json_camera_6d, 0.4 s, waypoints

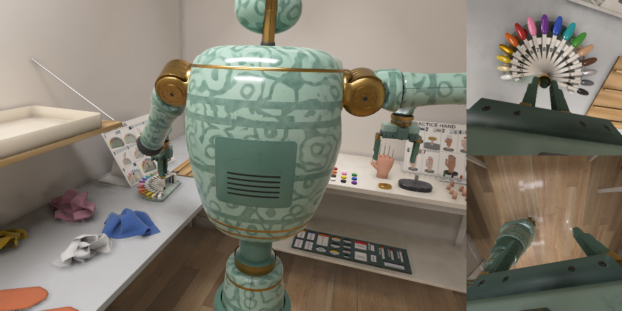R 559 8 1136, -3 95 32, 98 8 -16, 110. L -319 77 1483, -3 94 33, 33 -30 89, 24. Base. Camera 654, 2 -95 -32
{"right": {"position": [0.559, 0.008, 1.136], "rotation": [0.174, -0.314, 0.933, 0.985, 0.080, -0.156], "gripper": 0.110}, "left": {"position": [-0.319, 0.077, 1.483], "rotation": [-0.943, -0.140, 0.303, 0.332, -0.305, 0.893], "gripper": 0.024}, "base": [0.000, 0.000, 0.000]}

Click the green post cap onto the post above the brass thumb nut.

{"right": {"position": [0.559, 0.008, 1.137], "rotation": [0.174, -0.315, 0.933, 0.985, 0.080, -0.156], "gripper": 0.110}, "left": {"position": [-0.315, 0.040, 1.460], "rotation": [-0.943, -0.135, 0.305, 0.333, -0.300, 0.894], "gripper": 0.064}, "base": [0.000, 0.000, 0.000]}
